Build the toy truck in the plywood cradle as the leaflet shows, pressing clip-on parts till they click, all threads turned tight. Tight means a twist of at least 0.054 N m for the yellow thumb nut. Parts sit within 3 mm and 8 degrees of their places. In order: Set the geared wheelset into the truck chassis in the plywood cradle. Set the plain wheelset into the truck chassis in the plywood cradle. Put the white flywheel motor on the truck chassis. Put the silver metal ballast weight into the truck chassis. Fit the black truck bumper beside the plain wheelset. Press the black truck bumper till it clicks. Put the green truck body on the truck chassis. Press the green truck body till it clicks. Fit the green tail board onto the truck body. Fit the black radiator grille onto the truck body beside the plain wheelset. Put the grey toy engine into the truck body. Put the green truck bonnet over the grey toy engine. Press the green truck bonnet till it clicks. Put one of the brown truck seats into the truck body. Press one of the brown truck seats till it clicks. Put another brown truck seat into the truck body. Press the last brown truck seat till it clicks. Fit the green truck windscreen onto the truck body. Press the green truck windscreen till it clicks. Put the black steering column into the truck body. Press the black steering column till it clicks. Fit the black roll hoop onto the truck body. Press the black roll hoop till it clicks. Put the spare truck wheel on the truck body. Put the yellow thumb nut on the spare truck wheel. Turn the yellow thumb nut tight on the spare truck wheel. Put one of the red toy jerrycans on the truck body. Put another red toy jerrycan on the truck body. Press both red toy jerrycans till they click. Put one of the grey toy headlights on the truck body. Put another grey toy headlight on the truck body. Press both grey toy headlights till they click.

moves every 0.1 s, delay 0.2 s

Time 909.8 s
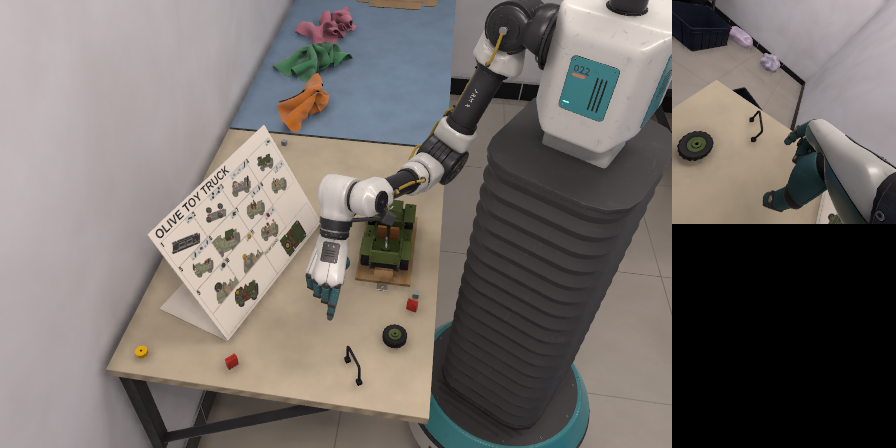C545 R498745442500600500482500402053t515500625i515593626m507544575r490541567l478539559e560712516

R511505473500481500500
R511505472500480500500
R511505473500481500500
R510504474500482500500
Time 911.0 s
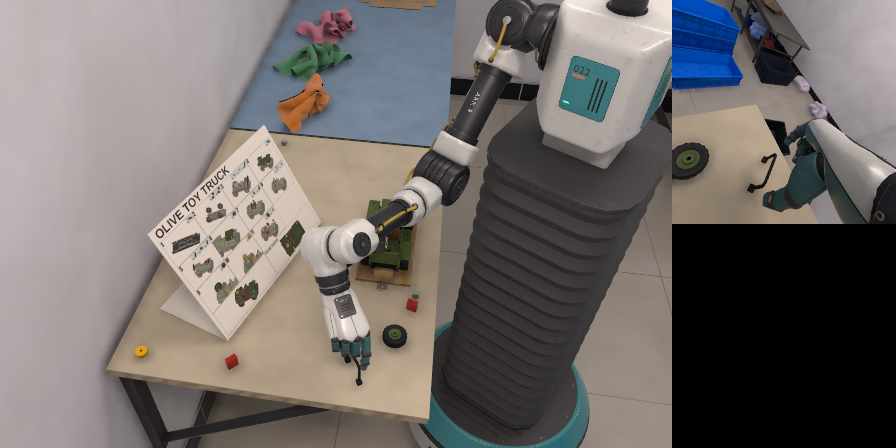C545 R506751419500600500538500407053t515500625i515593626m507544575r490541567l478539559e555702490

R500507500
R500515500
R500518501
R501516500
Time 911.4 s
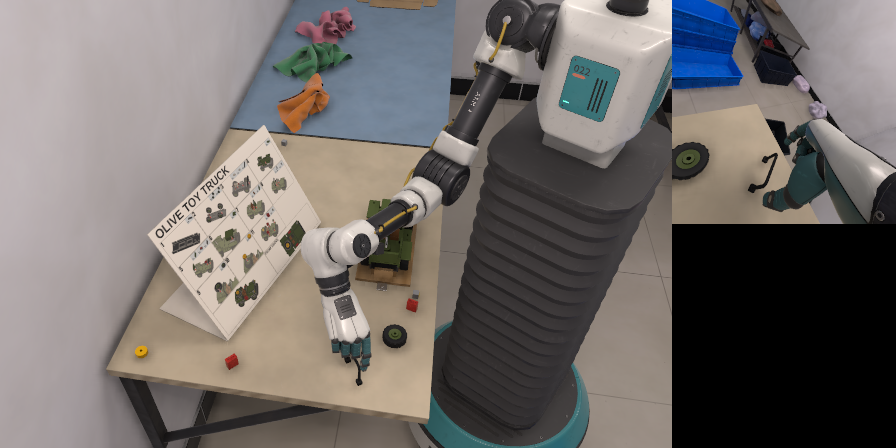C545 R506754419500600500538500407053t515500625i515593626m507544575r490541567l478539559e554702490

R501515500
R502514500
R501508500
hold
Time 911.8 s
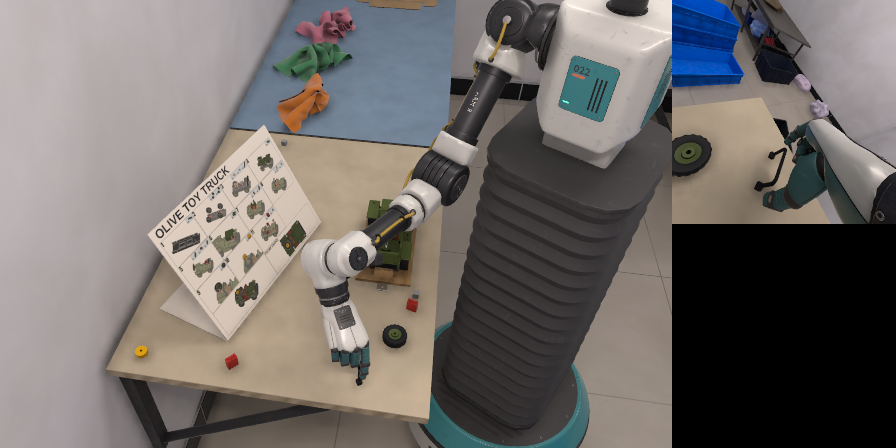C545 R505760419500600500538500407053t515500625i515593626m507544575r490541567l478539559e554702490

R501499500
Rt500504500i500496500
hold
Rt500504500i500496500
Rt500504500i500496500
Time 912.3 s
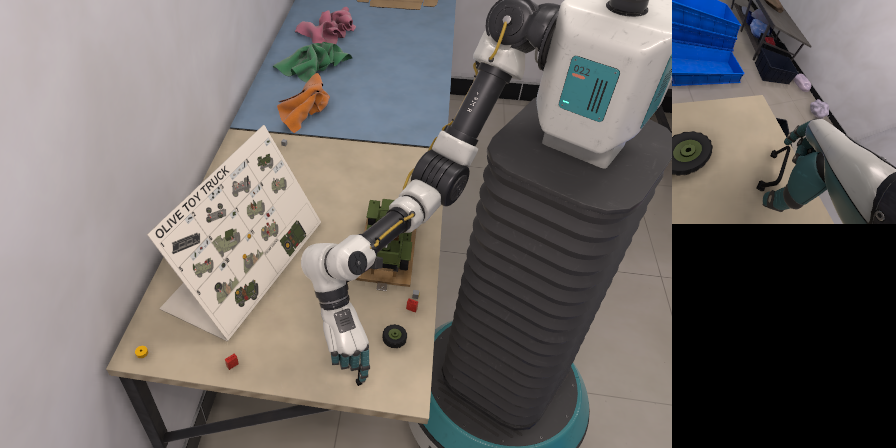C545 R505762419500600500538500407052t515501625i515592626m507544575r490541567l478539559e554702490

Rt500504500i500496500
Rt500504500i500496500
Rt500504500i500496500
Ri500496500
Rt500501500i500498500
Rt500506500i500494500m500500498r500500498l500500499
Rt501510499i501490499m500500497r500500497l501500497
Rt501511499i501490499m500500497r500500497
R501496500t501512499i501488499m500500497r500500497l501501497
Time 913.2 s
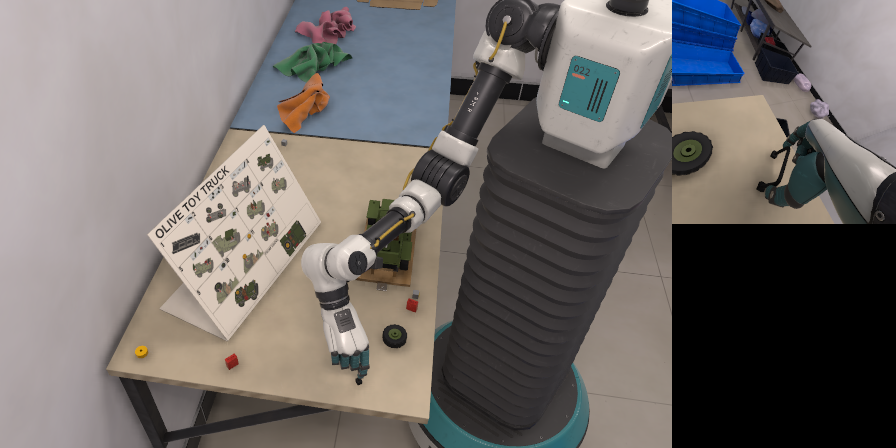C545 R505762419500600500538500407040t515508625i515583626m507544574r490541566l478539559e554702490

R501487500t501513499i501488499m500500497r500500497
R501476500m500500497r500500497l500500498
R502471501t500512499m500500497r500500497l500500498
R502472501
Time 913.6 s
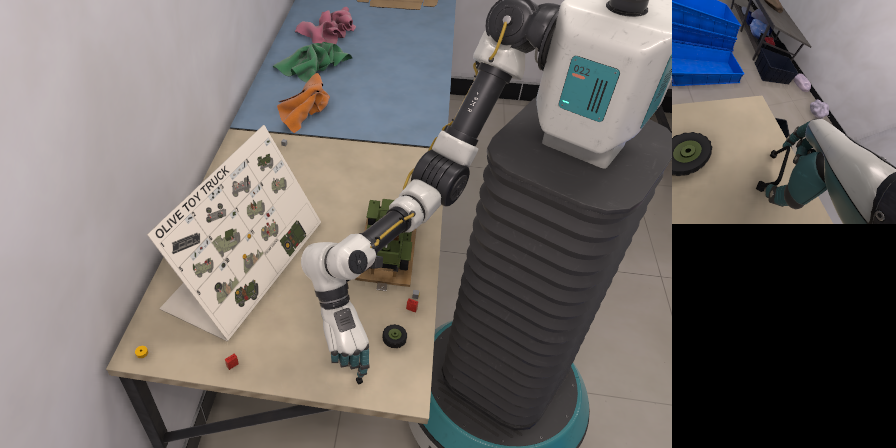C545 R505760419500600500538500407039t515510624i515583625m507544570r490540562l479540555e554702490

R502483501m500500497r500501497l500501498
R501492500
Rm500500497r500501498l500501498
hold
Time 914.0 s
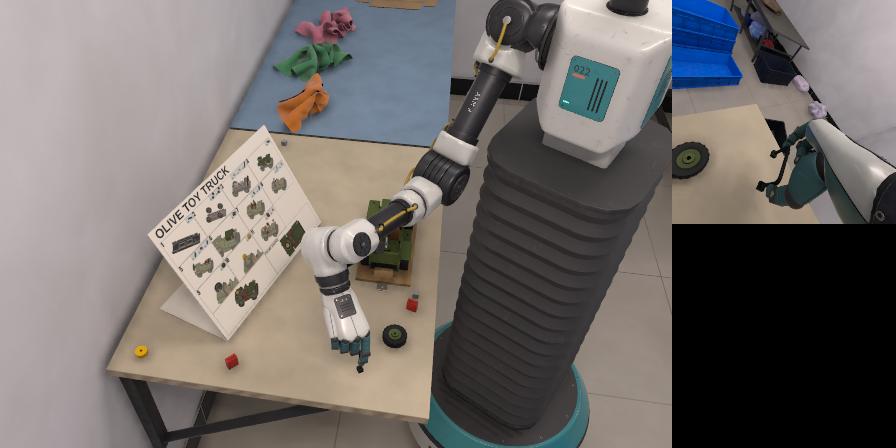C545 R506751419500600500538500407039t515510624i515583625m507544566r490541558l479541553e554702491

Rm500501498r499501499l500501499
R501493500
R501482500
R501468500
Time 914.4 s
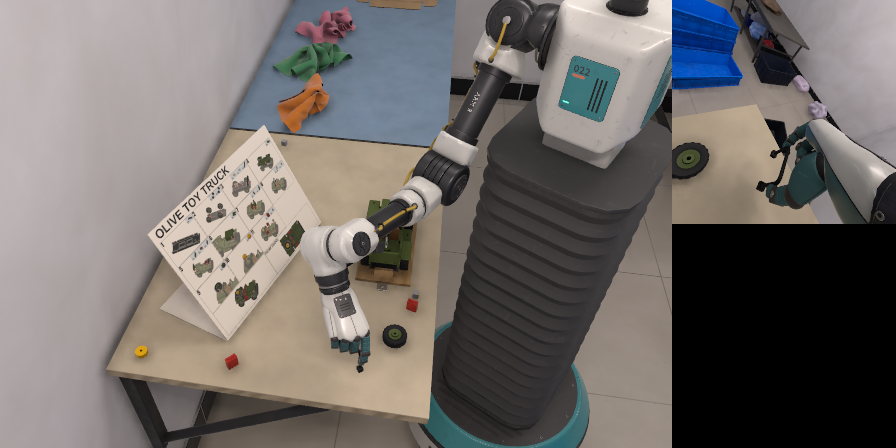C545 R505750419500600500538500407039t515510624i515583625m507545563r490542557l478542551e554702491

R502456501
R504451508500497500500
R507455521500492500500
R511468536500487500500
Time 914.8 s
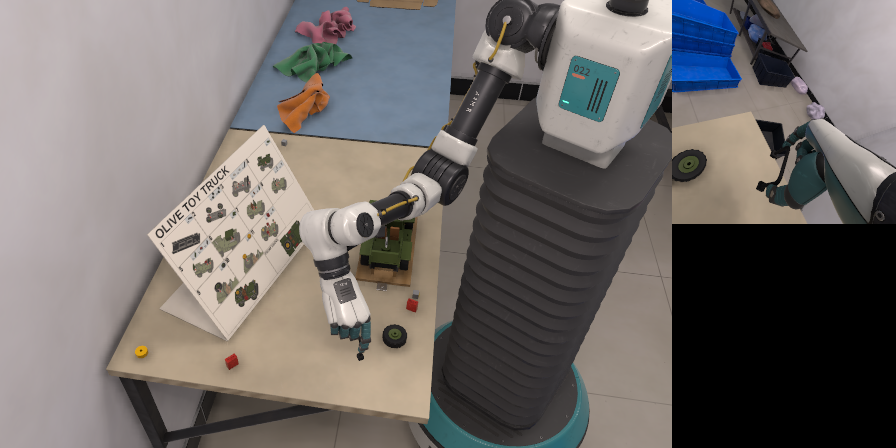C545 R506735420500600500539500408039t515510624i515583625m507545563r490542557l478542551e553702491

R513483547500484499500
R515494553500481499500
R516499555500480499500
R516500554501480499500
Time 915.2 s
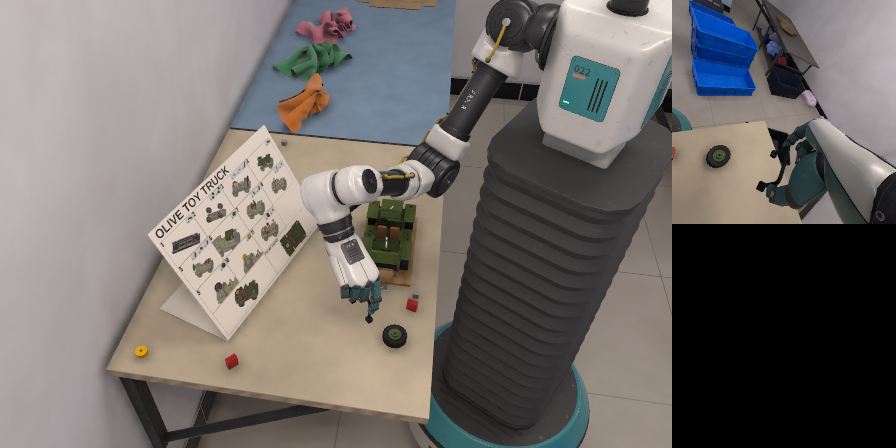C545 R510726434500600499554500416039t515510624i515583625m507545563r490542557l478542551e551704499

R516500554501481499500
R516499553500481499500
R516500554500481499500
R516500554500481499500
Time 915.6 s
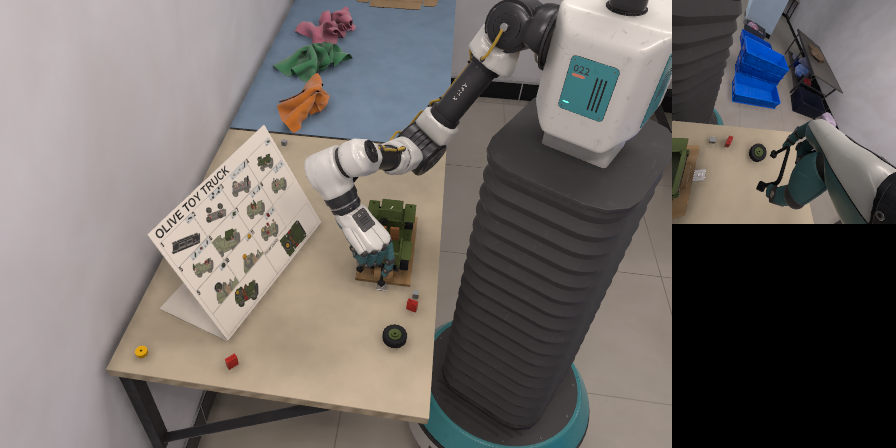C545 R517726458500600499577500436039t515510624i515583625m507545563r490542557l478542551e546705527

R516500554501480498500
R515499553500481498500
R515499554500481499500t502512500r500501499
R514504551500482499500
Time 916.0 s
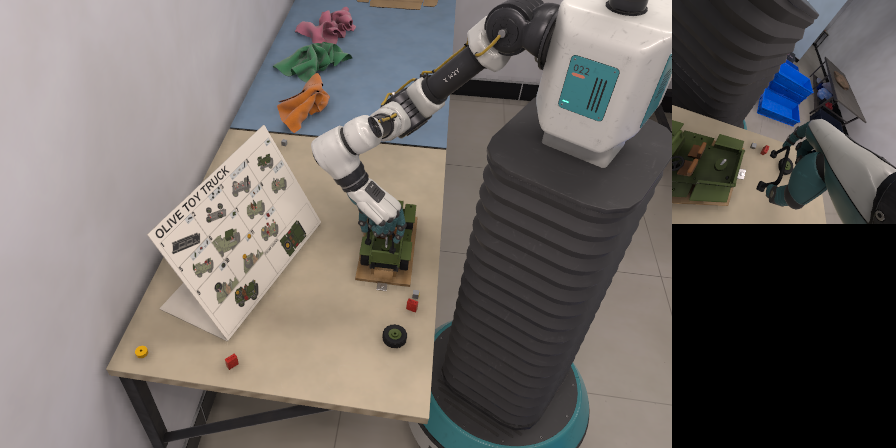C545 R523727477500600499589499455039t515510624i515583625m507545563r490542557l478542551e542699546

R513512543500484499500
R509520529500489499500
R505523514
R502519502
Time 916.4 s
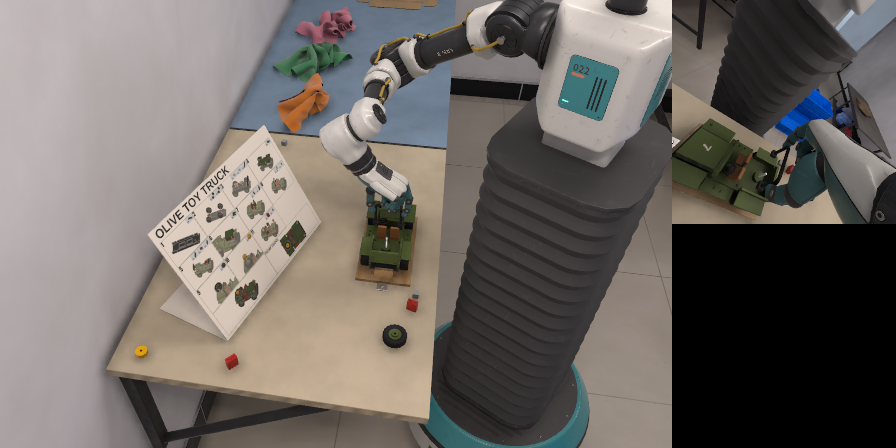C545 R529731497501600499598499479039t516510625i515582625m507545563r490543556l478542551e537679570

R501510499
R500502499501500500500
Rt500513499
hold
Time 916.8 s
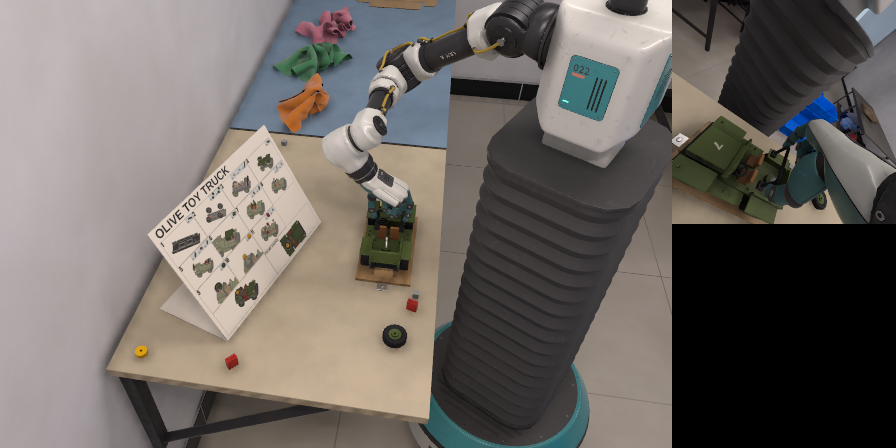C545 R530736498502600499598498480039t516510625i515582625m507545563r490543556l478542551e540683569

hold
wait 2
R500498498
hold
R500499499
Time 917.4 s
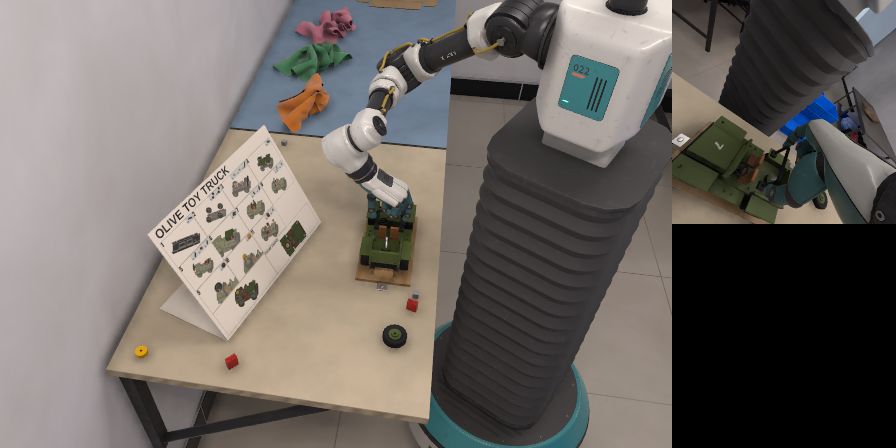C545 R529736498502600499598498480039t516510625i515583625m507545563r490543556l478542551e541684569

hold
R500499499
hold
R501500499500499501500
R501501499501498502500
R501505499
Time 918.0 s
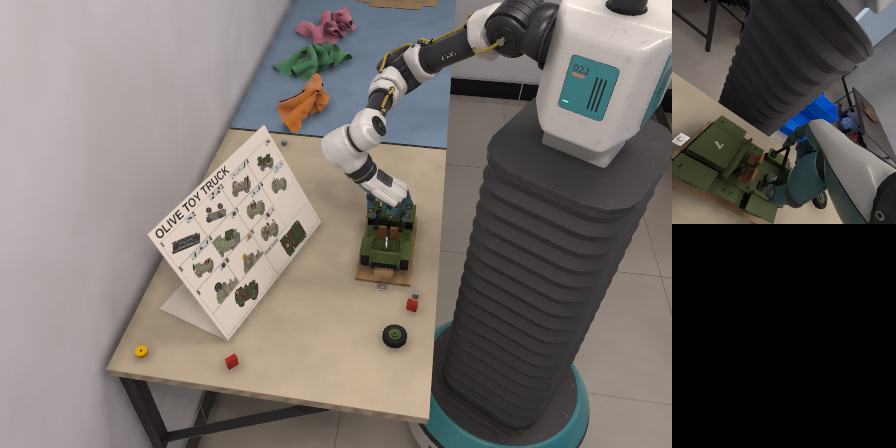C545 R529736498502600499598498480039t516510625i515583625m507545563r490543556l478542551e541684568

R501508499
R501510502
R501510504
R501510502
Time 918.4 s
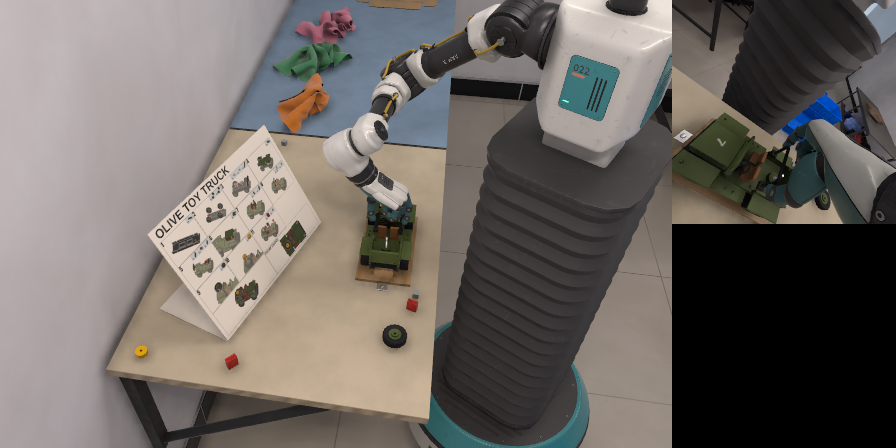C545 R529740498500600500598500481039t516510625i515583625m507545563r490543556l478542551e544688567

R501510499
R501506498
hold
hold
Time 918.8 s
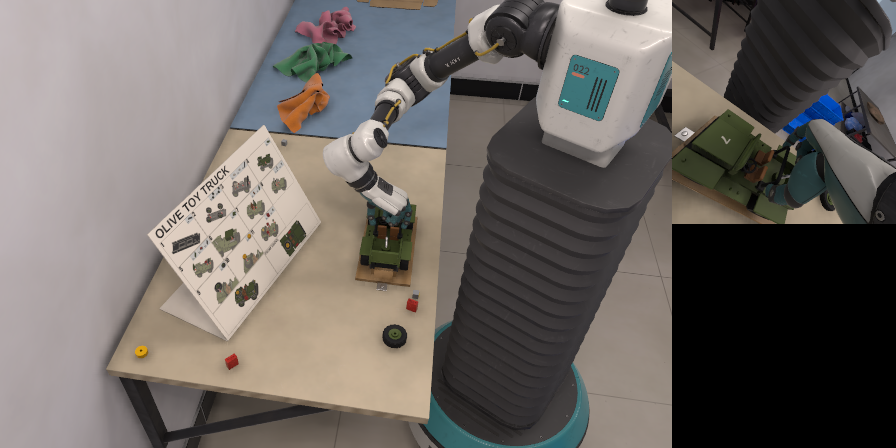C545 R529744499500600500598500481039t516510625i515583625m507545563r490543556l478542551e546691566

R501500499t499512499
R501502499500501501500
R501504498
R501505499
R501506499
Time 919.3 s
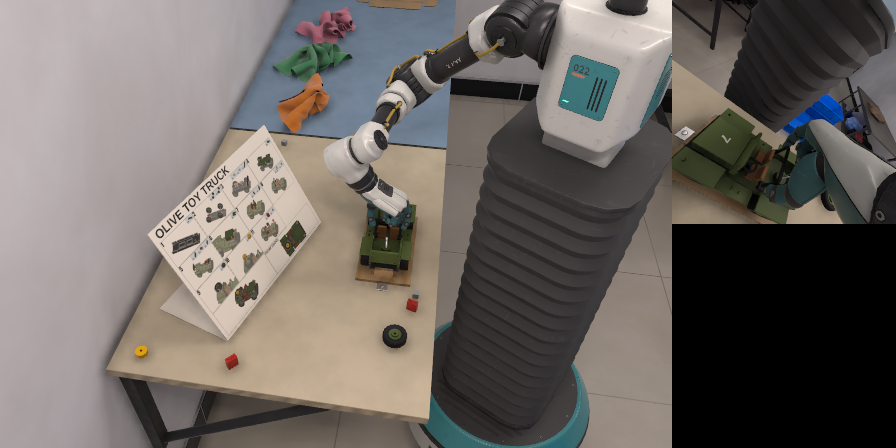C545 R529745499499600500598501481039t514510624i515583625m507545563r490543556l478542551e547692565

R501506499
R501504499
R500501499
hold
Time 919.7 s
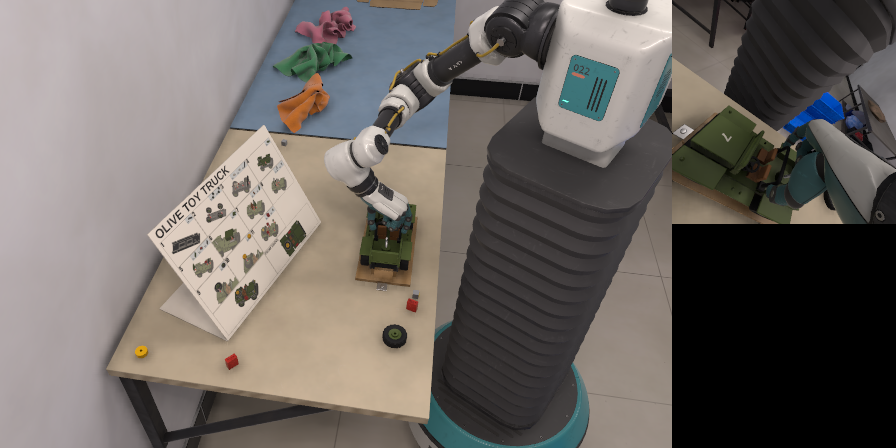C545 R530747499499600500598501480039t514510624i515582625m507545563r490543556l478542551e549694564

Rt502512499
hold
Rt500506500i500494500
Rt499500500i500499500
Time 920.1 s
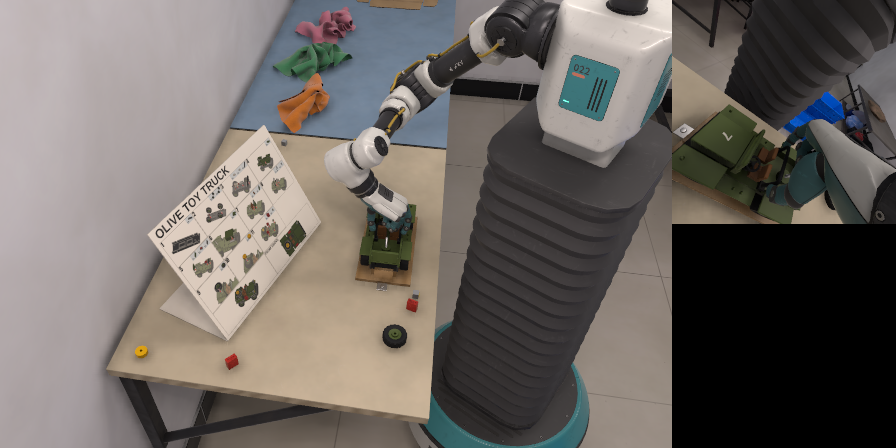C545 R530747499499600500598501480039t515510624i515583625m507545563r490543556l478542551e549694564

Rt499498500i500502500
Rt499496500i500504500
Rt500493500i500508500m500499503r500499502l500499501
Rm500499507r500497503l500500503
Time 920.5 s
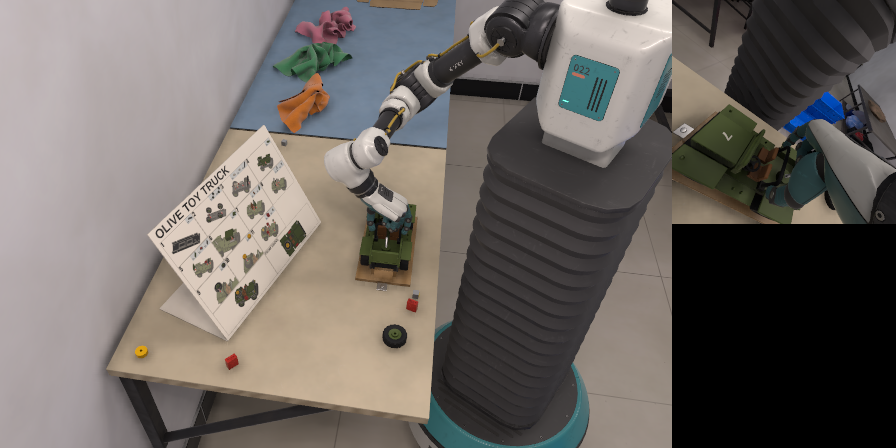C545 R529748499499600500598501480042t514508624i515585625m507545563r490543556l478542551e549694564

Rt501497500m500498507r500498506l500499503
Rm500500506r500499504l501498506
Rm500500504
Ri500499500m500500503r500500502l500500503
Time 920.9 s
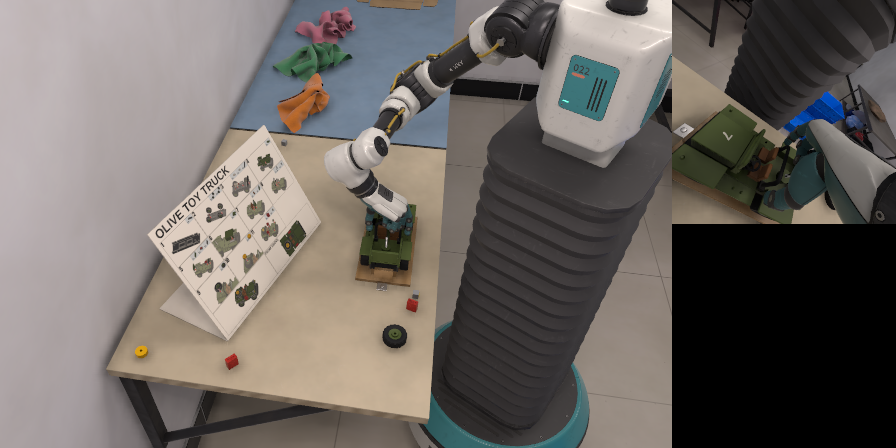C545 R529748499499600500598501480051t515502624i515592625m507543570r490540561l478541554e549694564

Rr500500502l500500502
Rm500500501r500500502
Rr500500502
R501497499r500500502
R500488499
R498479500
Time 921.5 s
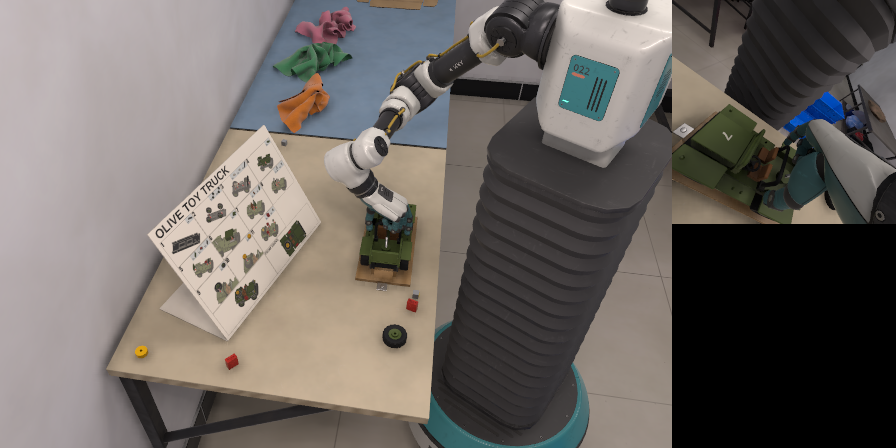C545 R529748499499600500598501480050t515502624i515591625m507543574r490540564l478539559e549694564

R490479502
R481485504500500499500
R474493504
R474499504
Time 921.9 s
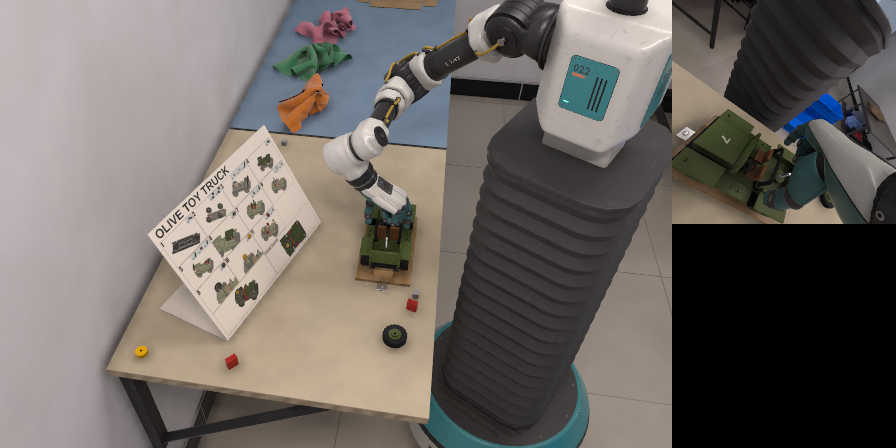C545 R527741499499600500598501481050t515502624i515591625m507543574r490540566l478539559e542686567

R483506503
R493510501
R499512500
R500514500
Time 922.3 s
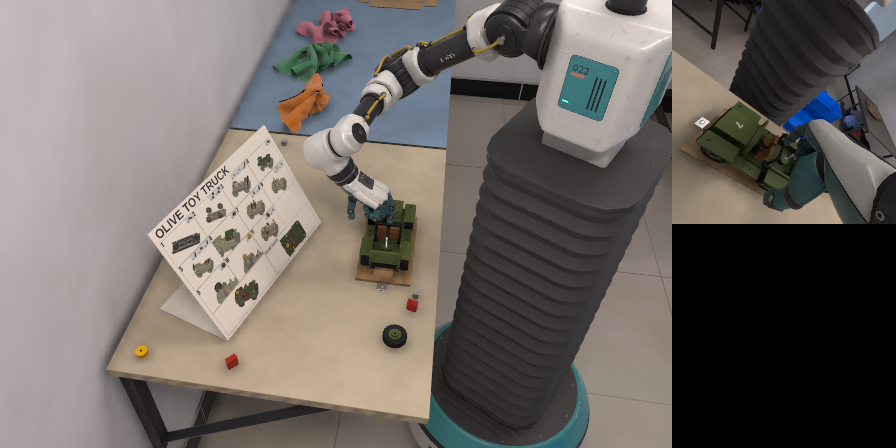C545 R518741501501600500598499481051t515502624i515593625m507543574r490540566l478539559e540686565

R499514500
R499513500
R498513500i502496502
Ri502494502
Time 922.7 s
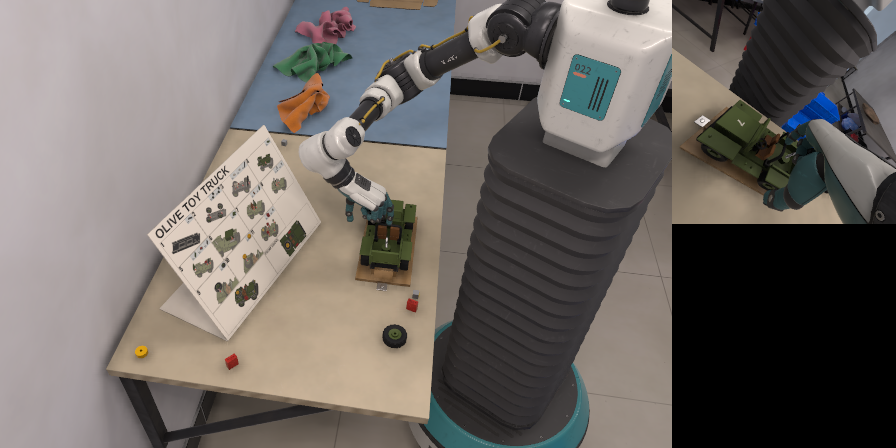C545 R518742501504600499598496481052t515502624i514594624m507543574r490540566l478539559e540688563

hold
R503511499i502490502
Ri503489503
Ri503489503
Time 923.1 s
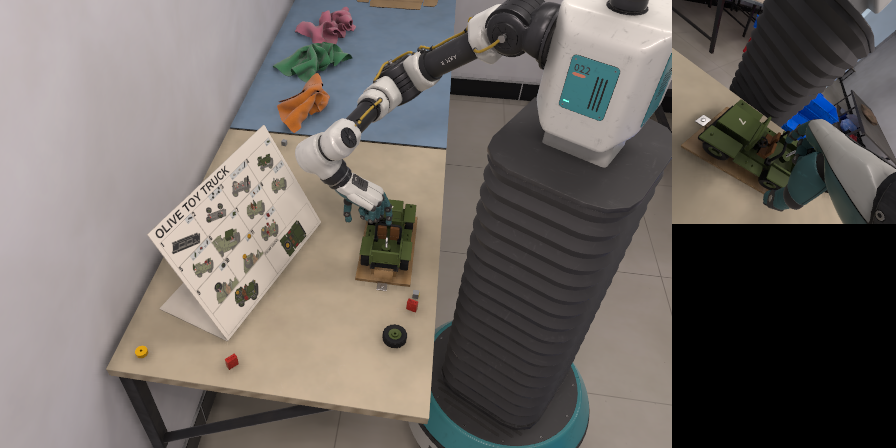C545 R517742502505600499598495481053t515502624i514597624m507543574r490540566l478539559e540688563

Ri503489502
Ri502489501
Ri502489501
R502509500i502488501
R503503500
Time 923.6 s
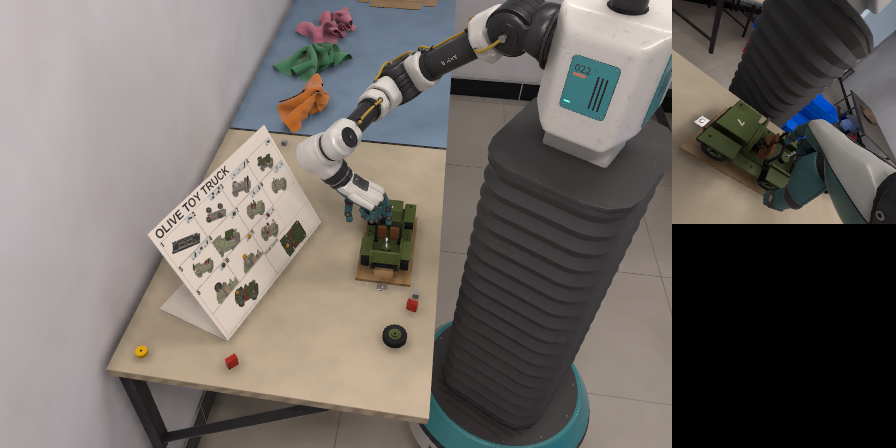C545 R518742501505600499598495481052t515502624i515594625m507543574r490540566l478539559e540688563

R503496499i502488501
R503489499
R502483499
R502480499i499505500
